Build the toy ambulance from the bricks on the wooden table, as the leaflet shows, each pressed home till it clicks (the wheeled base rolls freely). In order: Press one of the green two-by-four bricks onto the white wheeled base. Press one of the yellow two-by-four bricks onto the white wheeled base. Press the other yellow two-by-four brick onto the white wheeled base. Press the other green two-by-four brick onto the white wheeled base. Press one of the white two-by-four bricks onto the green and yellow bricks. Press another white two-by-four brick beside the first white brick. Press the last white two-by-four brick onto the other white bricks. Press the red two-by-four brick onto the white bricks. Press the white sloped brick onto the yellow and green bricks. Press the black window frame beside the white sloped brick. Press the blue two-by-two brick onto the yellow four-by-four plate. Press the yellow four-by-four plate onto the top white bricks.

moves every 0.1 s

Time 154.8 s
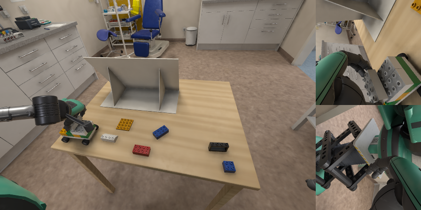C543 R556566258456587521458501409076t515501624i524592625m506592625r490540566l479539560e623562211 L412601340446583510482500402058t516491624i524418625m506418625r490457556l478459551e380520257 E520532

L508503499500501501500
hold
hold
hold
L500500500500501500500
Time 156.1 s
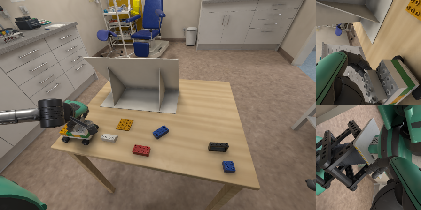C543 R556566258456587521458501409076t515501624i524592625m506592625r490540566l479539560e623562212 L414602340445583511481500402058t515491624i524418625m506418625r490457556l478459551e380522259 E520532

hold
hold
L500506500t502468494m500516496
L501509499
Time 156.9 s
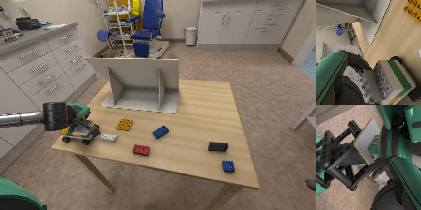C543 R556566258456587521458501409076t515501624i524592625m506592625r490540566l479539560e623563212 L415605340445582511481501402058t511491624i523418625m505418625r490457556l478459551e380524261 E520532

L499514500
L499511500
hold
hold
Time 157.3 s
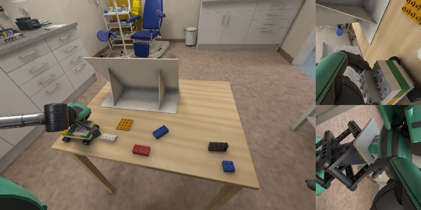C543 R556566258456587521458501409076t515501624i524592625m506592625r490540566l479539560e623563212 L415605340445582512481501402058t510491624i523418625m505419625r490457556l478459551e380524261 E520532

hold
L498507500
L498504500t505474497i500512499m500512498
L498502500t501491500i500504500m500504500
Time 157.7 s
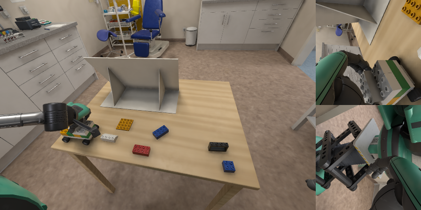C543 R556566258456587521458501409076t515501624i524592625m506592625r490540566l479539560e623562212 L415605340445583511481500402058t511491624i523418625m505419625r490457556l478459551e380524261 E520532

L499501500t499500500i500499500m500499500
Lt499501500i500499500m500499500
Lt500501500i500498500m500498500
Lt500502500i500498500m500498500
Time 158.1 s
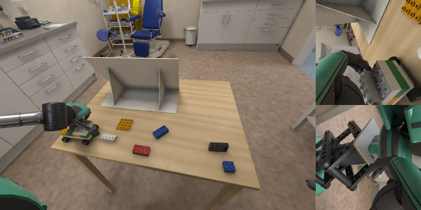C543 R556566257456587521458501409076t515501624i524592625m506592625r490540566l479539560e623562211 L415605339445583511480500402062t510494624i523416625m505417625r490457556l478459551e380523260 E520532

Lt501505500i500494500m500494500r500501501l500501501
Lt503506500i500492500m501492500r500501502l501502503
Lt503504500r500502506l501502505
Lt503501500i501497500r500501504
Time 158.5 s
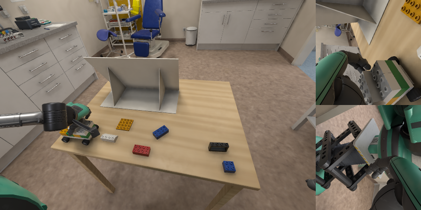C543 R556566258456587521458501409076t515501624i524592625m506592625r490540566l479539560e623562211 L415605339445583511480500402076t513499624i523408625m506409625r490459560l479461555e380523260 E520532

L500497500t502501500i501498500m500498500r500503504
L503488500t501502500i501498500m500498500r500501505l500500502e499500496
L507479502500501500500t501502500i500498500
L515477504500506500500l500500502
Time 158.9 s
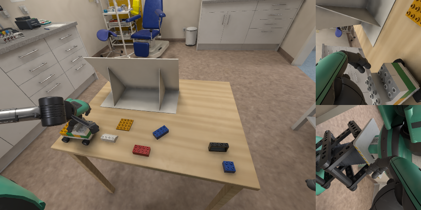C543 R556566258456587521458501409076t515501624i524592625m506592625r490540566l479539560e623562211 L416601340445583511480500402079t514500624i524406625m506407625r490460565l479461557e380523258 E520532

L522481505500512499500l500500502
L527488506500516499500r500500501
L529493507500518499500l500500502
L530497507500518499500
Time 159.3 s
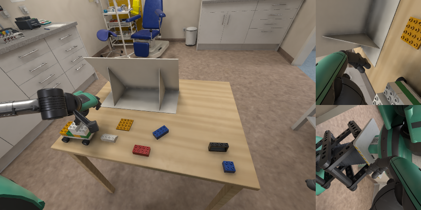C543 R556566258456587521458501409076t515501624i524592625m506592625r490540566l479539560e623562211 L429595343451584524456500410080t515501624i524406625m506407625r490460566l478461559e380523259 E520532

L530499506499518499500
L530500505499519499500
L530500503500519498500
L530499500500518498500
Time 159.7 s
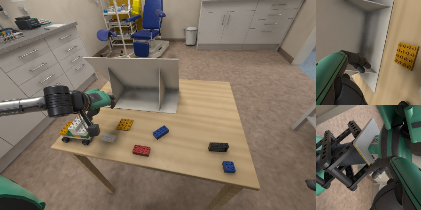C543 R556566258456587521458501409076t515501624i524592625m506592625r490540566l479539560e623562211 L440595345458584534436500423080t515501624i524406625m506407625r490460566l478461560e380526262 E520532

L531500497499518499500
L530500495499518499500
L529500493499518499500
L528501489499518499500
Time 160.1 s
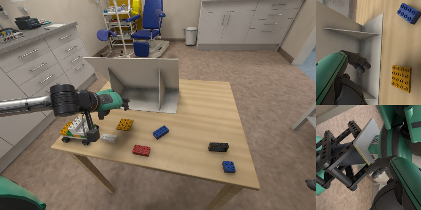C543 R556566258456587521458501409076t515501624i524592625m506592625r490540566l479539560e623562211 L455595343471585544416499445080t515501624i524406625m506407625r490460566l478461560e381529265 E520532

L527503486499518499500
L525505483499518499500
L523507481499518499500
L520510480499519499500
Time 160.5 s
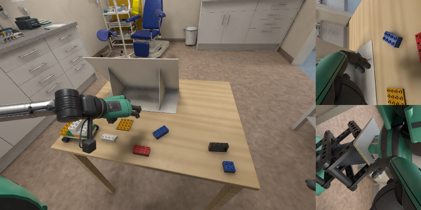C543 R556566258456587521458501409076t515501624i524592625m506592625r490540566l479539560e623562211 L466597336484586549405500470080t515501624i524406625m506407625r490460566l478461560e381530266 E520532

L517513478499519499500
L514514477499518499500
L513515477499518499500
L513516477499518500500
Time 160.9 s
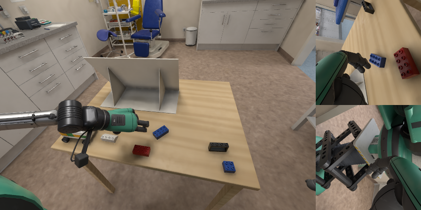C543 R556566258456587521458501409076t515501624i524592625m506592625r490540566l479539560e623562211 L472603328497586550400500493080t515501624i524406625m506407625r490460566l478461560e381529266 E520532

L512517477498518500500
L511516479498517500500
L509515482499514500500
L507512486500509500500
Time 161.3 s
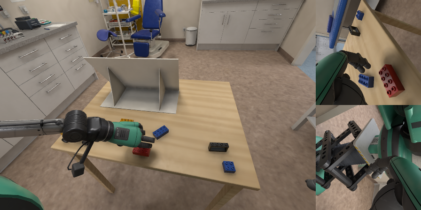C543 R556566258456587521458501409076t515501624i524592625m506592625r490540566l479539560e623562211 L478611318509587548402500519080t515501624i524406625m506407625r490460566l478461560e382531268 E520532

L505509490500505500500
hold
hold
hold
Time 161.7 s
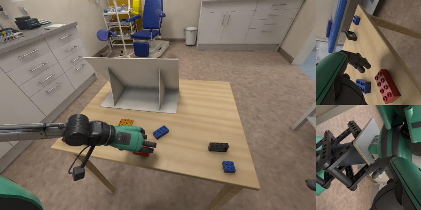C543 R556566258456587521458501409076t515501624i524592625m506592625r490540566l479539560e623562211 L479612316511587548402500522080t515501624i524406625m506407625r490460566l478461560e382533269 E520532

L500507500499500500500
L501514500
L500517500
L500515500t500496500i500504500m500503500
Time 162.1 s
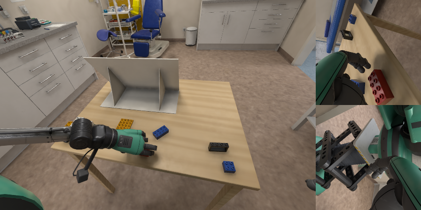C543 R556566258456587521458501409076t515501624i524592625m506592625r490540566l479539560e623562211 L479618316511588547402500522080t515501624i524406625m506407625r490460566l478461560e382537270 E520532

L500512500t500493500i500506500m500505500
L500509500i500506500m500505500
Lt500494500i500506500m500505500
L500501500t500494500i500506500m500505500
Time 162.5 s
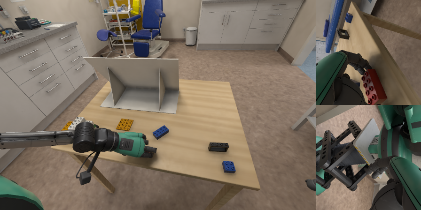C543 R556566258456587521458501409076t515501624i524592625m506592625r490540566l479539560e623562211 L479621317511588547402500522065t515493624i524414625m506413625r490460566l478461560e383539271 E520532

Lt500494500i500506500m500505500
Lt500495500i500506500m500505500
Lt500500501i500500501m500505500
Lt501489500i500505500r500500499l501500499
Lt501477498i499510500m500508499r500500497l501500497
Lt502467494i499515498m500512497
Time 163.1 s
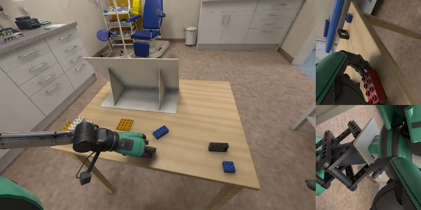C543 R556566258456587521458501409076t515501624i524592625m506592625r490540566l479539560e623562211 L479621317511588547402500522059t515491625i524417626m506417625r490460565l479461559e383540271 E520532

L500499500m500513497r500500497l501500497
L500497500i499516498m500514497r500500497l501500497
L500493500r500500497
L500488500r500500497l500500498
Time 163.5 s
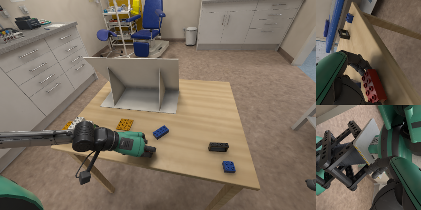C543 R556566258456587521458501409076t515501624i524592625m506592625r490540566l479539560e623562211 L479620316511588547402500522058t515489624i524417626m506416625r490460562l479461555e383539271 E520532

L500483500r500500497l500500498
L500482499
L499484500r500499498l500499498
L500490500
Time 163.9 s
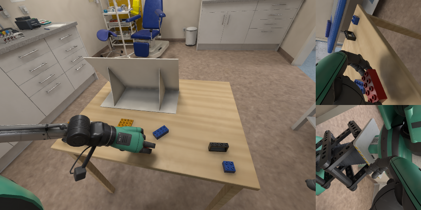C543 R556566258456587521458501409076t515501624i524592625m506592625r490540566l479539560e623562211 L479613316511588547402500522058t515489624i524417626m507416625r491460558l479461553e382534269 E520532

hold
Lt503470494r499499499l500499499
hold
L499499501500498500500
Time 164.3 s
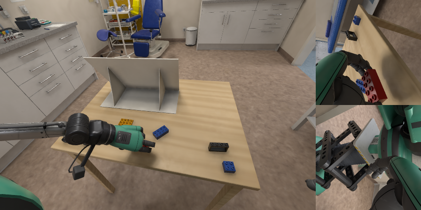C543 R556566258456587521458501409076t515501624i524592625m506592625r490540566l479539560e623562211 L479612317511588547402500522058t515489624i524417626m507416625r490459557l478459552e382533269 E520532

L496494508500493500500r500499499l500499499
L492488515500487500500
L490484519500483500500
L489483520500482500500r500498499
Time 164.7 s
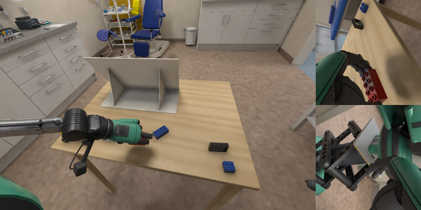C543 R556566258456587521458501409076t515501624i524592625m506592625r490540566l479539560e623562211 L476609321504588548400500509058t515489624i524417626m507416625r490458556l478458551e382531268 E520532

L488483521500482500500
L488483522500481500500
L487484522500481500500
L486485521500482500500
